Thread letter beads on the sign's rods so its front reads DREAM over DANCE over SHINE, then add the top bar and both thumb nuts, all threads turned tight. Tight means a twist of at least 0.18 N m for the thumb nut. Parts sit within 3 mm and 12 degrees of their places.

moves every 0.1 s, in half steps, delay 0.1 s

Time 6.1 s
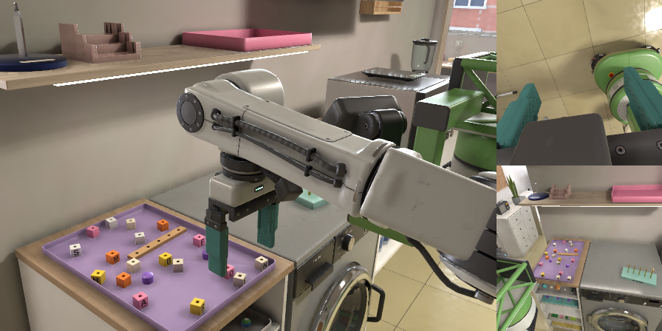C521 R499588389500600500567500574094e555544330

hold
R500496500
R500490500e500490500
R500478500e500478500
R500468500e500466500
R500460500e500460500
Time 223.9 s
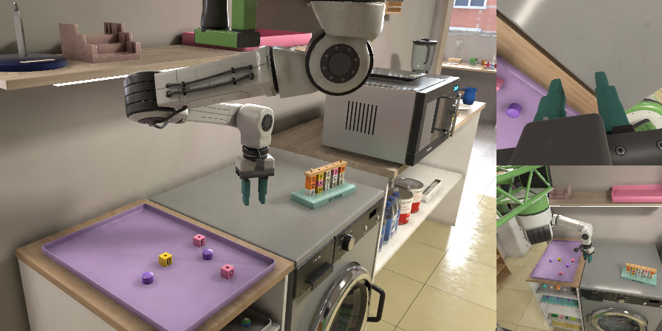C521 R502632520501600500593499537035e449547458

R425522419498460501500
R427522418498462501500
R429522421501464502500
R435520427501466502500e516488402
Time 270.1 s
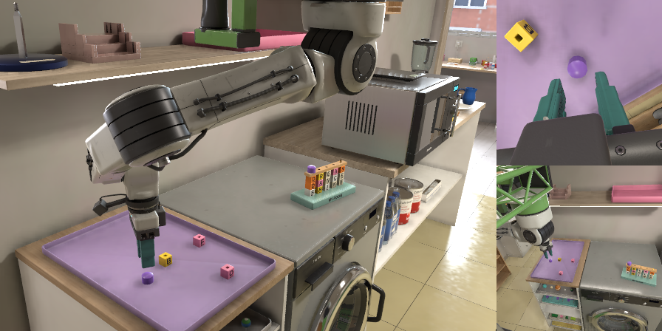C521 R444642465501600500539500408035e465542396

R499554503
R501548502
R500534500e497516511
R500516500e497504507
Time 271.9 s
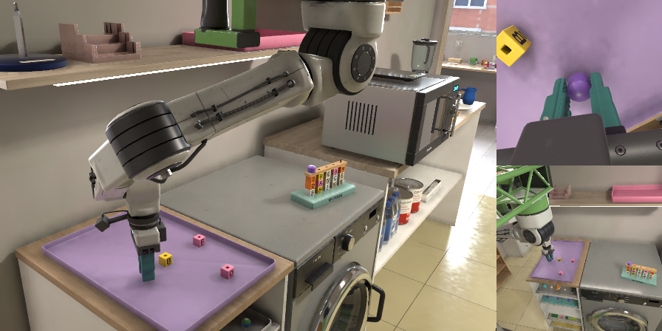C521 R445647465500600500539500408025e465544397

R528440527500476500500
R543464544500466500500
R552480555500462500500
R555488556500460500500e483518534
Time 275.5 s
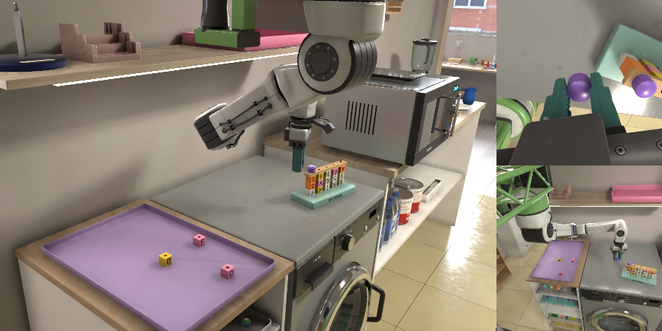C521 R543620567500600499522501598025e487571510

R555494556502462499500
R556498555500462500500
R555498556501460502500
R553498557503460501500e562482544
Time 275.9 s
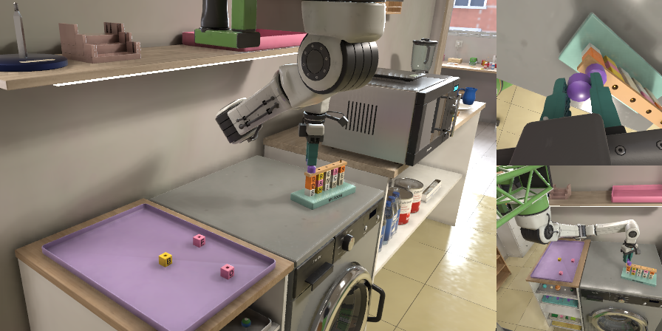C521 R555619579500600499493501600025e501570520

R555498556502460499500e562480542
R555500556502462499500e566478540
R556500558502462499500
R553498557503462501500
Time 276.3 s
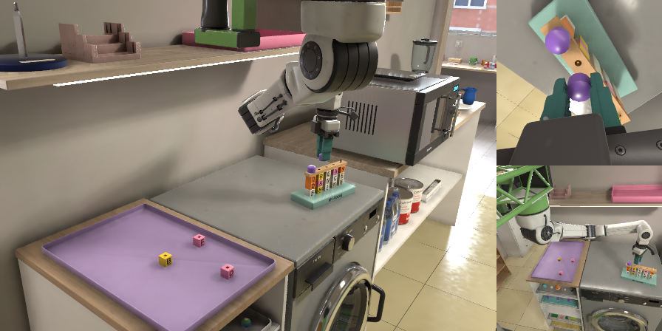C521 R566619591500600499465501594025e515565529

R552498555503462501500
R549498550503466501500
R536498541502474499500
R524498528500482500500
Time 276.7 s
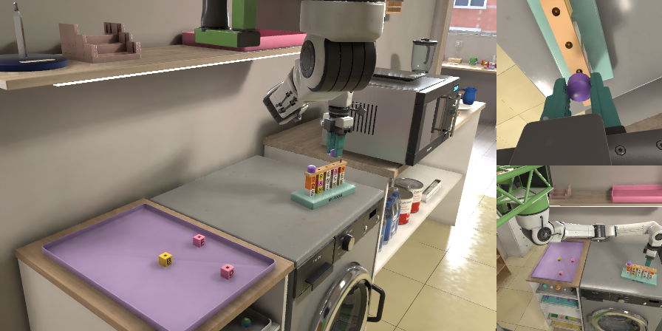C521 R577619602500600500442500581025e530559535

R511498514500490500500
hold
hold
hold
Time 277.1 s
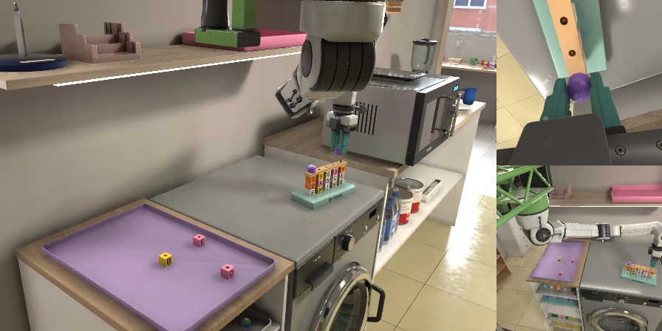C521 R579619604500600500437500577025e533558536

hold
R509508504503500501500
R516514507
R518518506
R509518504
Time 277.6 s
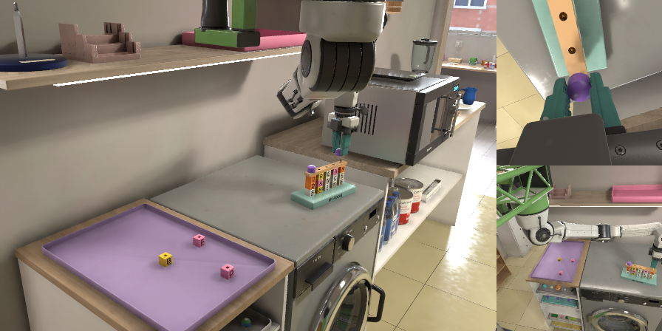C521 R582621605500600501437499578025e536558536

R505518501
R503518501
R500518500
R500516500
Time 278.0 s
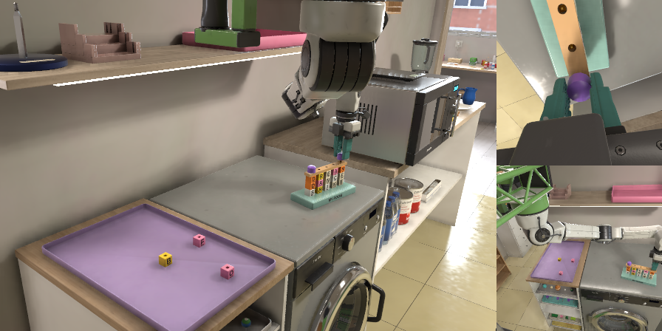C521 R582625606500600501437499577025e538559536

R500508500
hold
hold
R500502500499544503500
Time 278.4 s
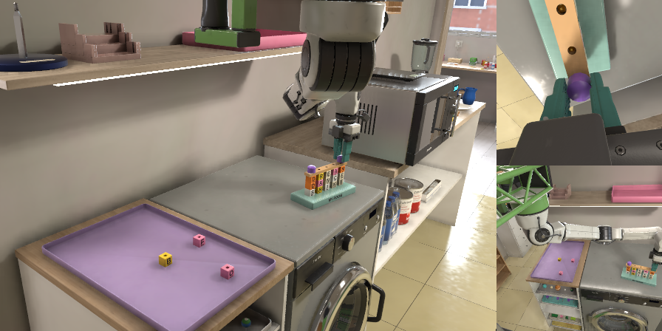C521 R583626606500600501437499578025e538559535

R500502500499588503500
R500502500501608502500
R498502501500610500500
R498502501501610502500
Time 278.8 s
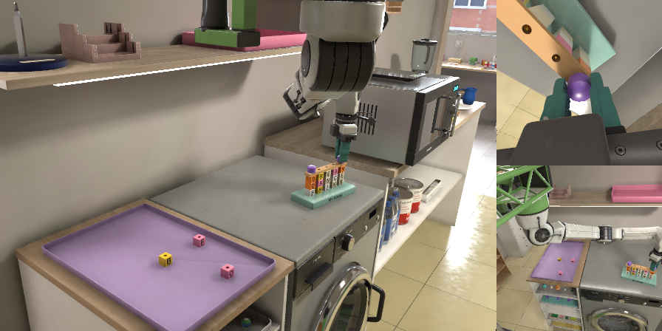C521 R583626606500600501501499600025e538558536

R498502501501610502500
R500504500499612503500e500490504
R500504500501612502500
R500504500501610502500
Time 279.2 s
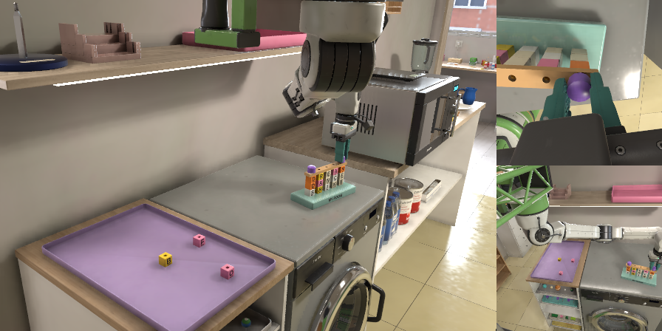C521 R583626606500600501573499569025e537557536

R498504501499610503500
R500504500499610503500
R500504500499612503500
R500504500499612503500e502490503
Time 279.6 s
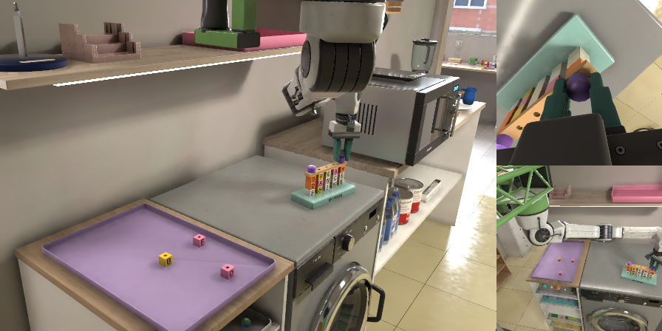C521 R583626605500600501600500496025e537556537

R500504500501610502500
R500504500501610502500
R500504500499612503500
R500504500499612503500
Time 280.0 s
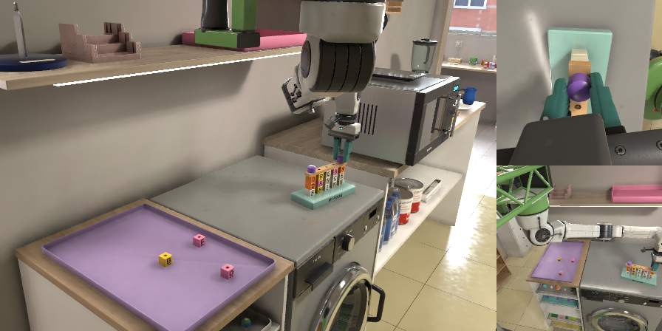C521 R583626606500600501567500426025e537555537

R502504499501610502500
R502504499501610502500
R502504499501610502500e503490505
R502504499501612502500
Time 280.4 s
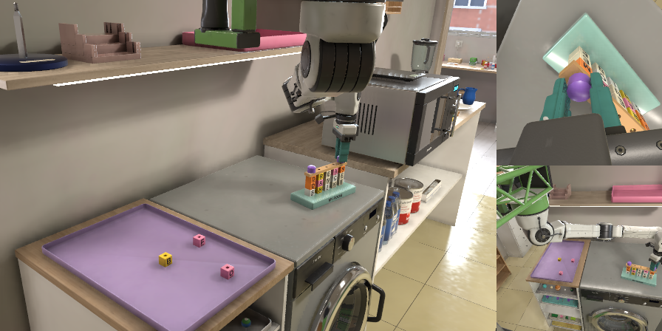C521 R583626606500600501495501400025e537554537

R502504499501612502500
R500504500499610503500
R502504499498610501500
R502504499500612500500
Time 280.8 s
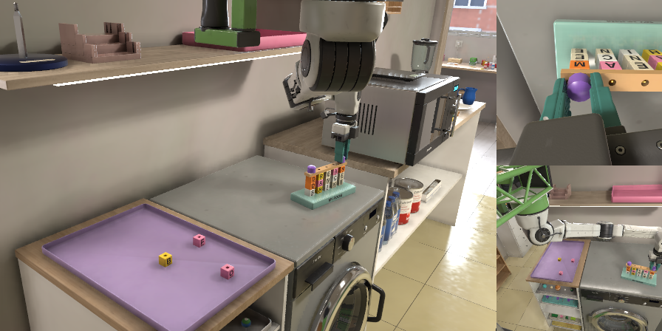C521 R583626606500600501425500434025e537553538

R499504498500612500500
R499504498498610501500
R499504498499602503500e502494503
R500504500501566502500
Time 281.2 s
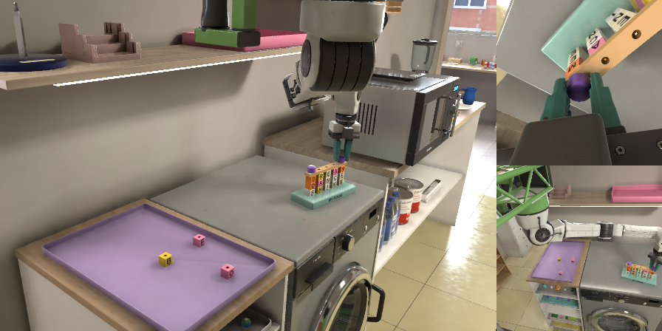C521 R583626606500600501400500506025e537553538

R499504498500528500500
hold
hold
R499504498498500501510
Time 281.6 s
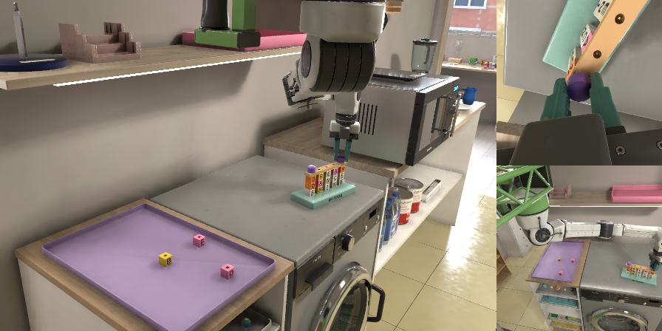C521 R583626606500600501402500518025e537552538

R499504498498500501508
hold
hold
R502498499500492500500
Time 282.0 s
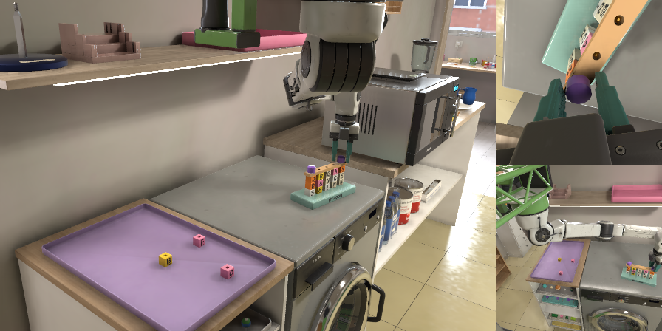C521 R582627606500600500402500518035e537553538

R502498499502454499500
R500500500502414499500
R500500500500394500500
R500498500500390500500
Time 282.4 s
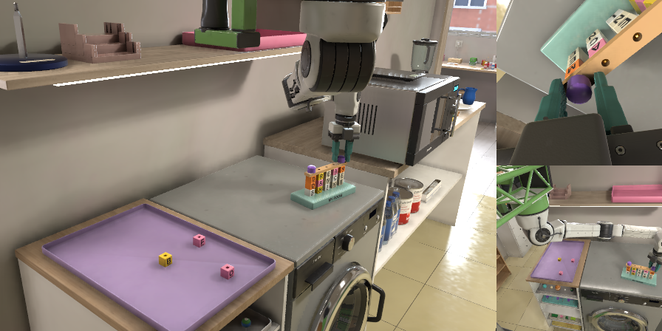C521 R583627606500600501406500467033e537554538

R500498500500390500500e503498501
R500500500500390500500
R500498500500390500500
R500500500500390500500
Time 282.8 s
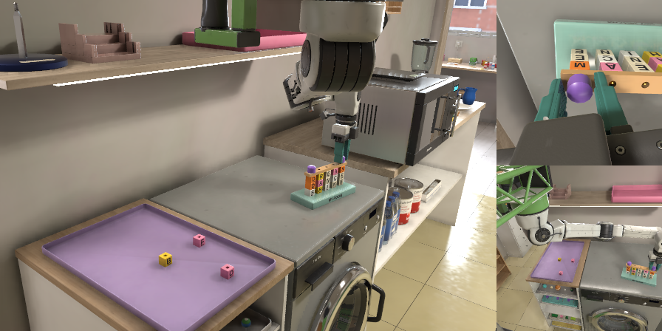C521 R583627605500600500458500409033e537554537

R500500500502390499500
R502500499500390500500e499500498
R499498498500388500500
R500498500500388500500
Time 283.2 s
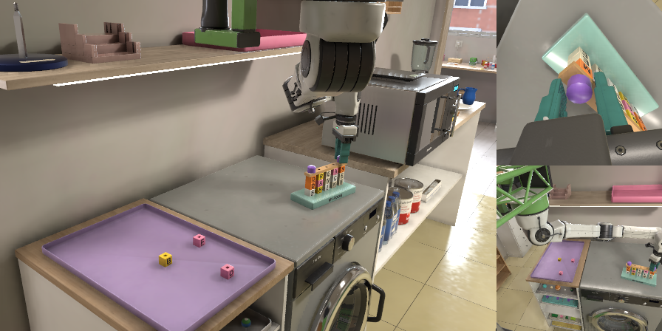C521 R583627606500600501537501407033e537555537

R499500498500390500500
R500500500500390500500
R500498500502390499500e498500501
R500498500502390499500
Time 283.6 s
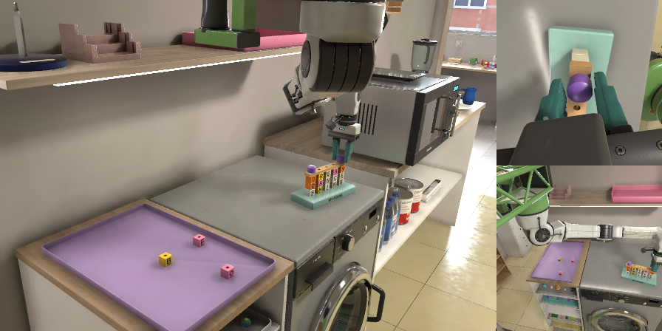C521 R583627605500600501592501462033e538556537

R500498500502390499500
R502500499500390500500
R500500500500390500500
R500500500500388500500
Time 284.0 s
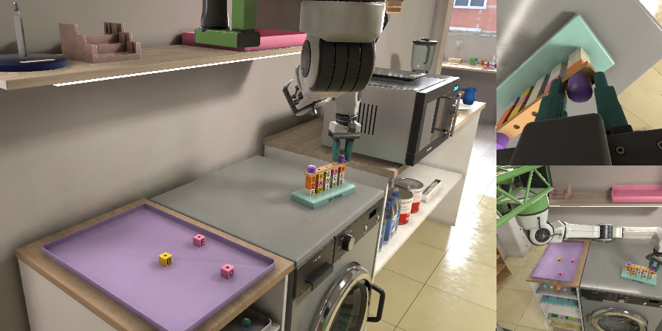C521 R583627606499600501592500540033e538557536

R500500500502388499500e497502499
R500498500502390499500
R500498500502390499500
R501500497499390498500
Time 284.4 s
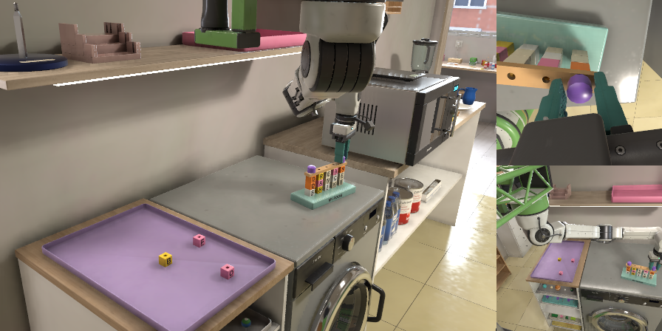C521 R582627606499600501534499594033e538558536

R502498499501390497500
R500498500502396499500
R500500500500434500500
R500500500500476500500
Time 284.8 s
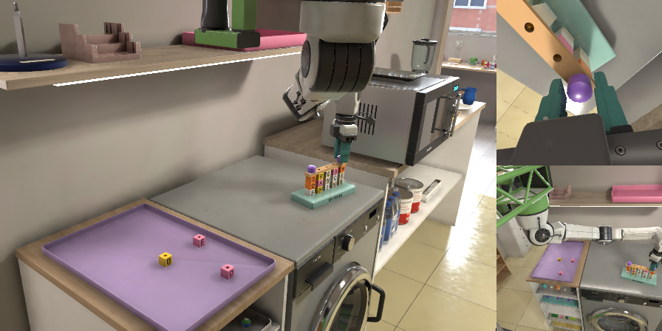C521 R583627605500600501468499595033e538559535

hold
R500500500500500500482
hold
hold
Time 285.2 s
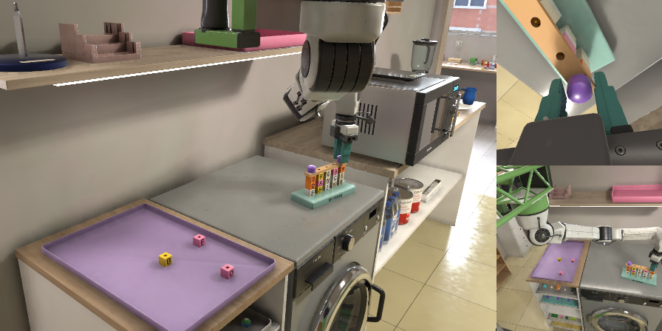C521 R583627606500600501466499594033e538559535

hold
hold
hold
R500498500500508500500
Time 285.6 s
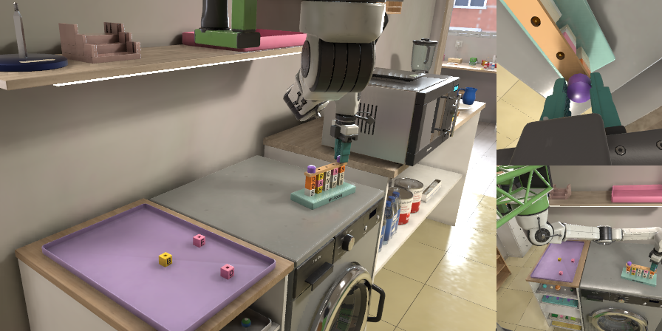C521 R583627606500600501466499594025e538559535

R500498500501544502500e497492502
R500498500501582502500
R500498500501602502500
R500498500501606502500
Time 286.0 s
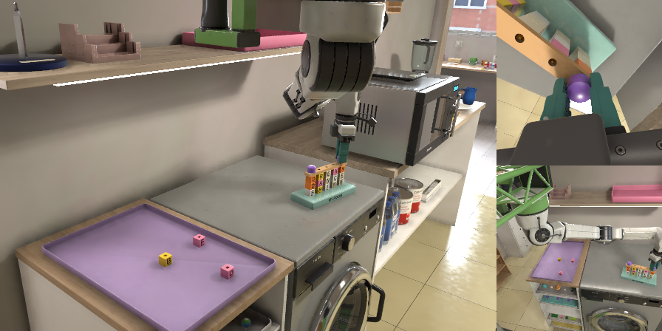C521 R583627606500600501515499599025e538558536

R500498500501606502500
R500498500501606502500
R500498500499606503500e499488503
R500498500499608503500
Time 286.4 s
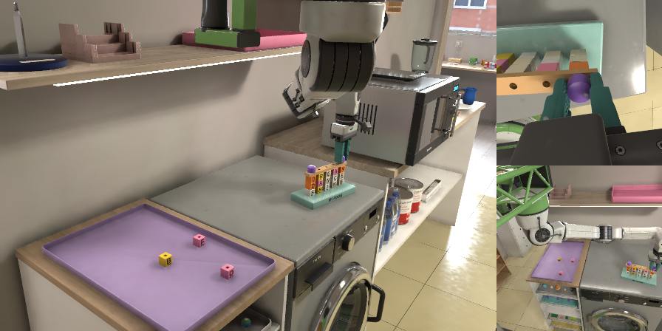C521 R583627606500600501580499561025e538557536

R500498500499608503500
R500498500499606503500
R500498500499606503500
R500498500499606503500
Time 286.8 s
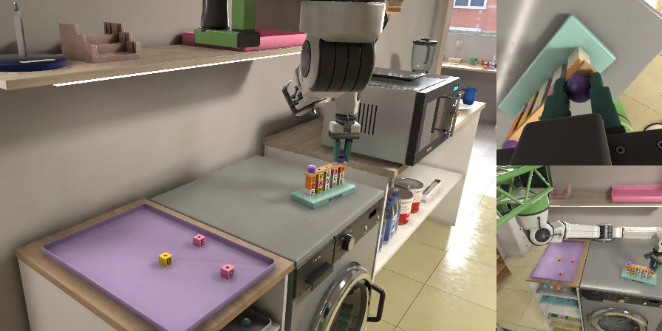C521 R583627606500600501599500487025e537556536

R500498500499608503500e499486503
R500498500501608502500
R500498500501606502500
R500498500501606502500
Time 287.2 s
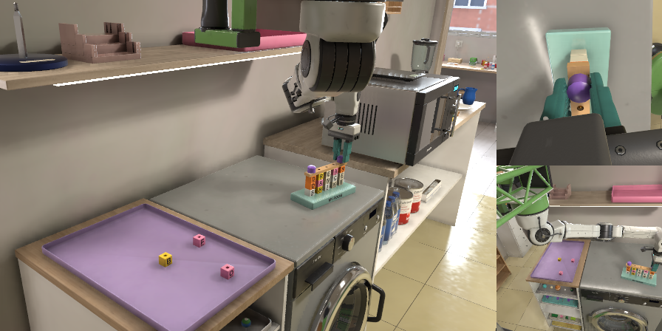C521 R583627606500600500562500421025e537555537

R500498500501608502500
R500498500501608502500
R500498500501606502500
R500498500501606502500
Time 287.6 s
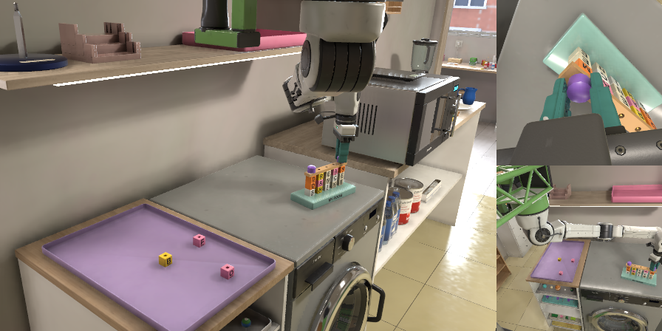C521 R583627606500600500488500401025e537555537

R500498500501606502500e498490504
R500498500501606502500
R500498500501608502500
R500498500501608502500
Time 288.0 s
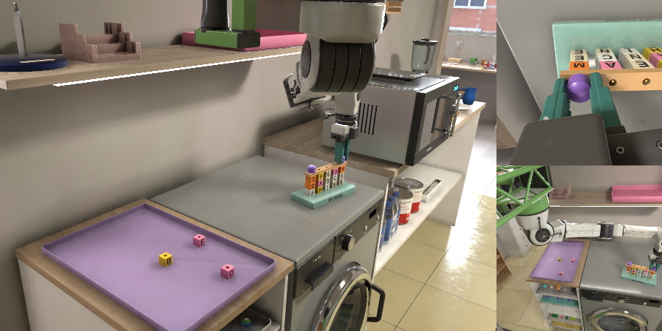C521 R583627606500600500422500437025e537553538

R500498500501606502500
R500498500501600502500
R499498498500564500500
R499498498500524500500
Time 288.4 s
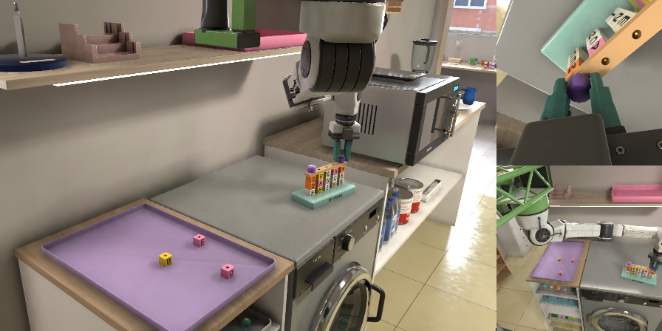C521 R583627606500600501400500498025e537553538

hold
hold
R500498500500500500510
R500498500500500500508
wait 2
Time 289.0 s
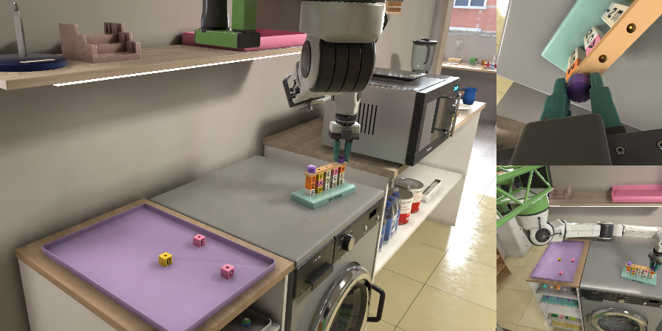C521 R583627606500600501400500500025e537553538

hold
hold
R501498497500492500500
R501498497500454500500e499494503
